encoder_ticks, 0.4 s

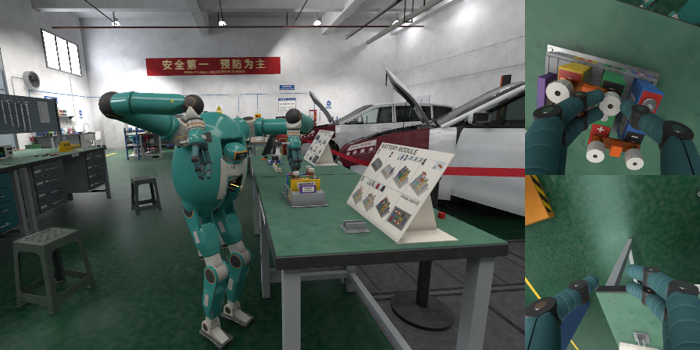R joints 72 113 -53 122 94 -77 -87, 395 -449 205, 28 -16 -95, -46 84 -28, 31, tips 0 -25 146, 12 24 147, -12 24 147. L joints 91 46 -60 104 -88 100 -140, 432 76 149, -1 0 -100, -79 61 0, 18, tips 0 17 145, 12 -17 146, -12 -18 146. Torso joints 470. Base. Camera 1101 -1073 378, -58 79 -19, 81 59 -3
2863,3328,1440,3435,3115,1171,1062,31,0,-25,146,12,24,147,-12,24,147,3085,2569,1365,3236,1045,3184,452,18,0,17,145,12,-17,146,-12,-18,146,470,0,0,2048

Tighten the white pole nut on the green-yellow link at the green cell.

2863,3328,1440,3435,3115,1171,1062,31,0,-25,146,12,24,147,-12,24,147,3080,2570,1369,3237,1042,3184,175,25,0,20,145,12,-20,146,-12,-20,147,470,0,0,2048
